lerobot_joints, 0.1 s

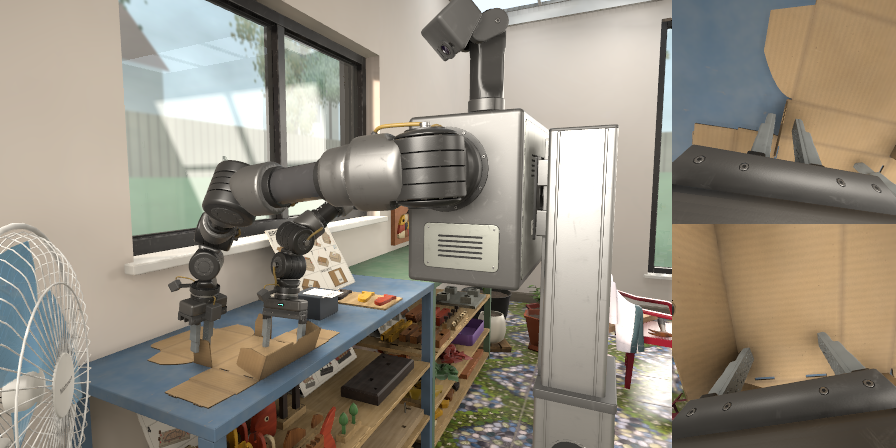R joints 87 1 -127 70 -43 15 -113, 566 -33 16, -2 20 -98, 99 13 0, 90. L joints 87 2 -123 48 -57 12 -38, 681 139 52, 16 0 -99, -1 -100 0, 25. Torso joints 775. Base. Camera -152 871 447, 52 -85 -10, -86 -52 -1
{"right_j1.pos": 87.5, "right_j2.pos": 1.4, "right_j3.pos": -127.5, "right_j4.pos": 69.5, "right_j5.pos": -42.8, "right_j6.pos": 14.6, "right_j7.pos": -112.7, "right_grip.pos": 82, "left_j1.pos": 86.7, "left_j2.pos": 2.3, "left_j3.pos": -122.9, "left_j4.pos": 47.8, "left_j5.pos": -56.6, "left_j6.pos": 11.7, "left_j7.pos": -37.7, "left_grip.pos": 23, "t1.pos": 775.3, "forward.pos": 0.0, "left.pos": 0.0, "turn_left.pos": 0.0}

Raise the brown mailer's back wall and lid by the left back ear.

{"right_j1.pos": 86.2, "right_j2.pos": 1.0, "right_j3.pos": -127.9, "right_j4.pos": 68.1, "right_j5.pos": -42.1, "right_j6.pos": 14.7, "right_j7.pos": -113.4, "right_grip.pos": 82, "left_j1.pos": 86.4, "left_j2.pos": 1.8, "left_j3.pos": -123.2, "left_j4.pos": 46.7, "left_j5.pos": -56.4, "left_j6.pos": 12.2, "left_j7.pos": -38.1, "left_grip.pos": 23, "t1.pos": 774.5, "forward.pos": 0.0, "left.pos": 0.0, "turn_left.pos": 0.0}
